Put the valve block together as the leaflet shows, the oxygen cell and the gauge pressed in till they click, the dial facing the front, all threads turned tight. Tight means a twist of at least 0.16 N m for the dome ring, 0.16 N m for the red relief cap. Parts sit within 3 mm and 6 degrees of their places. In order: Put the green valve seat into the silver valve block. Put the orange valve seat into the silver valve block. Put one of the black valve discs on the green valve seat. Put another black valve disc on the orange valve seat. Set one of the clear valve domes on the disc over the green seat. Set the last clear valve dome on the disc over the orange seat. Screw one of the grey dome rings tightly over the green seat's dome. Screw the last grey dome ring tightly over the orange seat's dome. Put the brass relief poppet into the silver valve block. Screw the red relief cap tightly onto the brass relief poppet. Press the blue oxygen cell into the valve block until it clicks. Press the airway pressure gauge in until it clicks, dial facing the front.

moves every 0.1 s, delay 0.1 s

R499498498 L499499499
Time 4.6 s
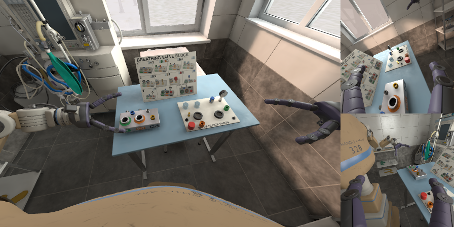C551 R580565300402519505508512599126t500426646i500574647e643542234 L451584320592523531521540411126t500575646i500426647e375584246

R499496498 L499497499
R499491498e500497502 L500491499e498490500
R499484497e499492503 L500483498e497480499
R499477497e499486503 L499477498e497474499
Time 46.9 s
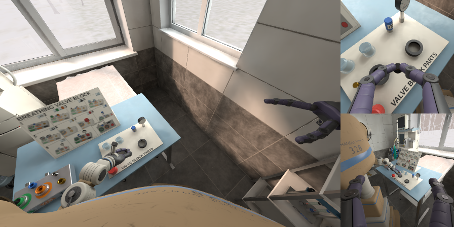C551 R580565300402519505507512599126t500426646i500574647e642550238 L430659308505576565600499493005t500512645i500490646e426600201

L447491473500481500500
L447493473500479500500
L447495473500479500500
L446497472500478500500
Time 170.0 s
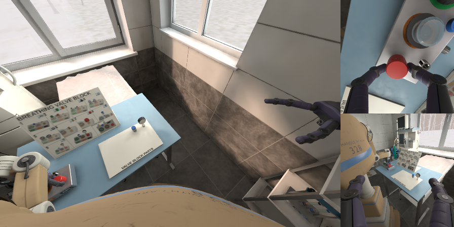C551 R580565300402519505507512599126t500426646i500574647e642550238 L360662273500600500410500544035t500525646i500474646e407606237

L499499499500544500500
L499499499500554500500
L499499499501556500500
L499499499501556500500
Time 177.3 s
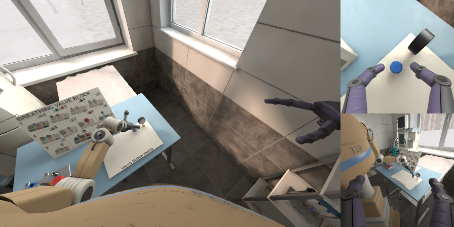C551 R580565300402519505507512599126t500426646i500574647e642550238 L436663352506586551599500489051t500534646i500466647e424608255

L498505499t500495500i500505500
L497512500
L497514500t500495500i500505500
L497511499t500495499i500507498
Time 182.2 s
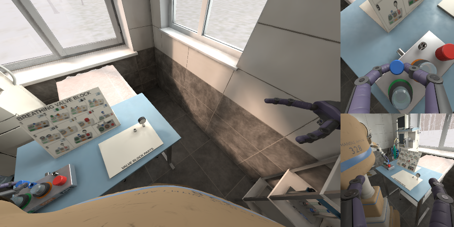C551 R580564300402519505508512599126t500426646i500574647e642550238 L326653267506586551599500488021t500519645i500481646e369571219

hold
hold
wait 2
L501498499
L502498499
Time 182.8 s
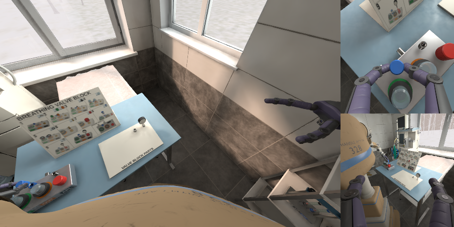C551 R580564300402519505508512599126t500426646i500574647e642550238 L327653267506586551599500489021t500519645i500481646e369571219

hold
hold
hold
L501500499
L502501500
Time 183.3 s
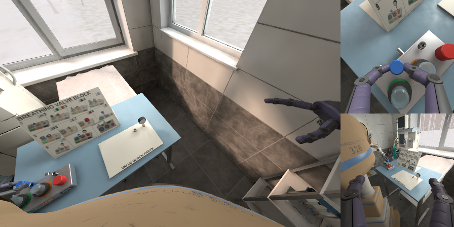C551 R580564300402519505508512599126t500426646i500574647e642550238 L327654267506586551599500489021t500519645i500481646e369571218

L502503500
L502503499
L501503499
L500503499
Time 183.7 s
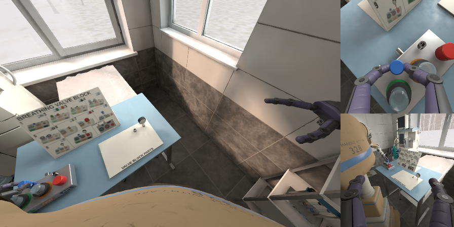C551 R580564300402519505508512599126t500426646i500574647e642550238 L328655267506586551599500489021t500519645i500481646e370572219

L500504499
L500504499
L500503499
L501504499
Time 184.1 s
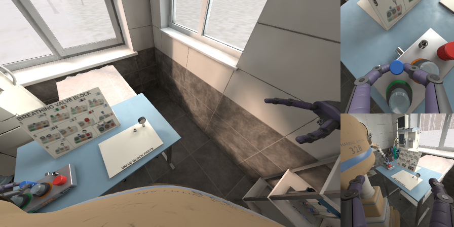C551 R580564300402519505508512599126t500426646i500574647e642550238 L327657267506586551599500489021t500519645i500481646e369572220

L501503499
hold
hold
L501498499
hold
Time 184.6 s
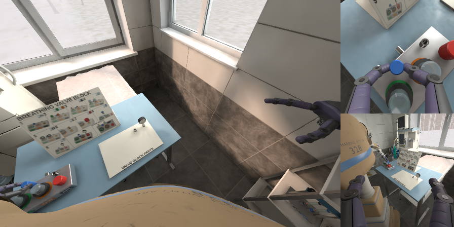C551 R580564300402519505508512599126t500426646i500574647e642550238 L327658267506586551599500489021t500519645i500481646e369572221

L501499499t500464478i500552461
L501501499t500462476i500553458
L501503499i500554457
L501505499
L501506499
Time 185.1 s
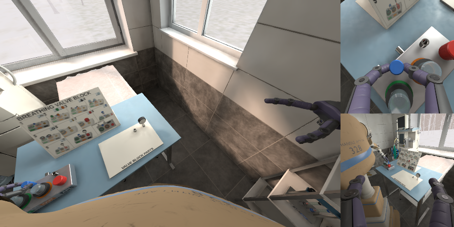C551 R580564300402519505508512599126t500426646i500574647e642550238 L327659267506586551599500489021t500518644i500480646e368573223

L501507499
L501508499
hold
hold
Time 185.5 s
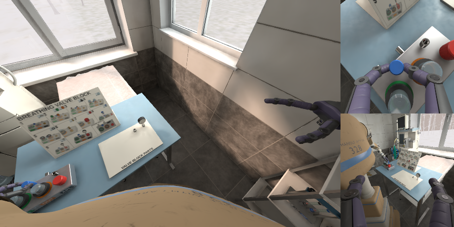C551 R580565300402519505508512599126t500426646i500574647e641550239 L326659268505585552599501489021t500518644i500480645e367572224

hold
hold
L501504499
L501500499
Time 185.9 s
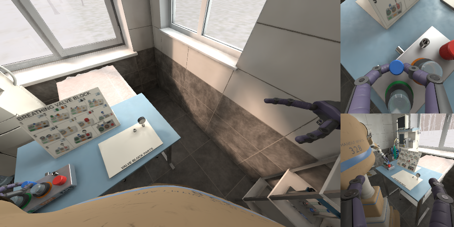C551 R580565300402519505507512599126t500426646i500574647e641550239 L326659268505585552599501489021t500518644i500480646e367572224

L501498499
L501497499
L501496499
hold
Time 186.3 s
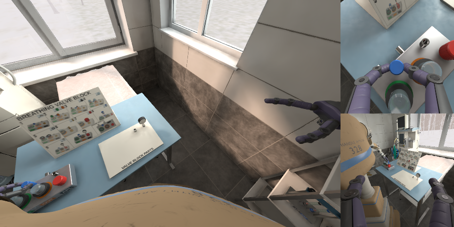C551 R580564300402519505508512599126t500426646i500574647e643550238 L328659267506586551599500489021t500518644i500481646e370573221

Lt500462475i500554458
hold
L501498499
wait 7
Lt500463477i500552461
L501497499500501500500t500481491i500530486
L501496499t500501500i500501500
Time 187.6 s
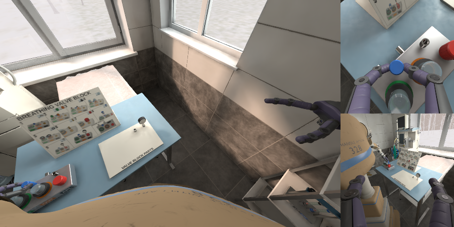C551 R580564300402519505508512599126t500426646i500574647e642550238 L327659267506586551599500489021t500518644i500480646e369573221

L501496499500501500500t500502500i500498500
L501495499t500503500i500496500
L501490499500501500500t500511500i500489500
L502484499t500522501i500481500
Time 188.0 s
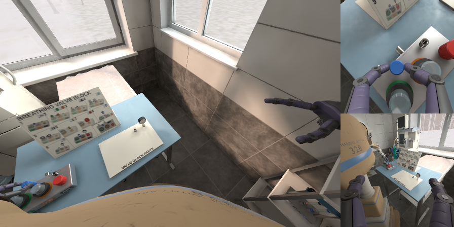C551 R580564300402519505508512599126t500426646i500574647e642550238 L327658267506586551599501487029t500522645i500477646e369572220

L503473502501500500500t500516501i500485500
L505465507501499500500
L513466522501496500500e508499479
L522474538501494500500i500499500
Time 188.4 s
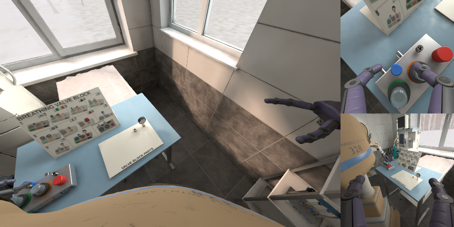C551 R580564300402519505508512599126t500426646i500574647e642550238 L329646270505586551599501488063t500540646i500461646e372571212

L528487549502493499500
L530497554502493500500
L530503554502493500500
L530505553502493499500
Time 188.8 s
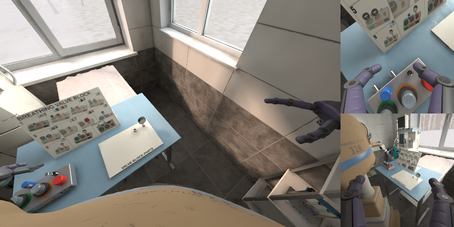C551 R580564300402519505508512599126t500426646i500574647e642550238 L340642291500585553600501499063t500540646i500460646e376580216

L530505553502492499500
L530505553502492500500e513524532
L530505552502493500500e515524534
L530505551502493500500e514520535
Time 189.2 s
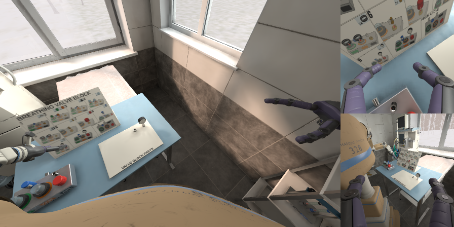C551 R580565300402519505508512599126t500426646i500574647e642550238 L352645314494584554599501510063t500540646i500460646e380589229

L531505553502492500500
L531504553502492500500
L534504548502493501500
L539504544503493501500
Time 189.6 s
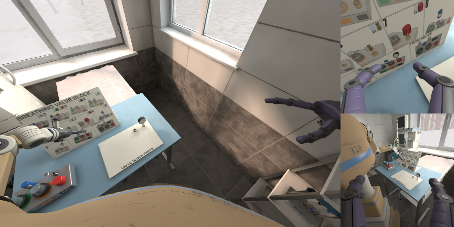C551 R580564300402519505508512599126t500426646i500574647e642550238 L365647337488583555598500522063t500540646i500460646e387596246

L545502537503492501500
L553501530503492501500e524510518
L557499520503492501500e519507512
L559498513504492501500e513504510
